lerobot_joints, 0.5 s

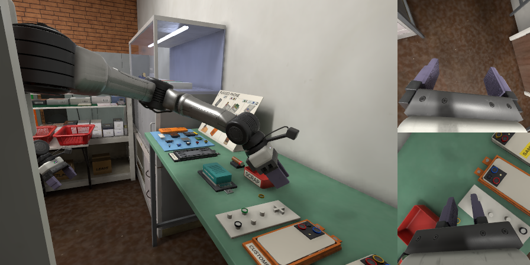R joints 79 6 107 108 123 40 -26, 266 -714 940, -12 -66 -74, -98 18 0, 30. L joints 6 16 -13 94 54 -83 112, 435 156 729, 5 -62 -78, -99 -14 4, 94. Torso joints 361. Base. Camera -291 -581 1208, 95 17 -27, 19 -98 3
{"right_j1.pos": 78.8, "right_j2.pos": 5.8, "right_j3.pos": 106.5, "right_j4.pos": 107.6, "right_j5.pos": 122.7, "right_j6.pos": 39.6, "right_j7.pos": -25.7, "right_grip.pos": 32, "left_j1.pos": 5.8, "left_j2.pos": 16.3, "left_j3.pos": -13.3, "left_j4.pos": 93.7, "left_j5.pos": 53.5, "left_j6.pos": -83.0, "left_j7.pos": 112.1, "left_grip.pos": 100, "t1.pos": 361.5, "forward.pos": 0.0, "left.pos": 0.0, "turn_left.pos": 0.0}

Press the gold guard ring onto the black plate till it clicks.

{"right_j1.pos": 80.6, "right_j2.pos": 0.2, "right_j3.pos": 109.3, "right_j4.pos": 106.3, "right_j5.pos": 116.9, "right_j6.pos": 33.7, "right_j7.pos": -17.4, "right_grip.pos": 32, "left_j1.pos": 5.8, "left_j2.pos": 16.3, "left_j3.pos": -13.2, "left_j4.pos": 93.9, "left_j5.pos": 53.5, "left_j6.pos": -83.1, "left_j7.pos": 112.3, "left_grip.pos": 100, "t1.pos": 360.0, "forward.pos": 0.1, "left.pos": 0.0, "turn_left.pos": 0.0}
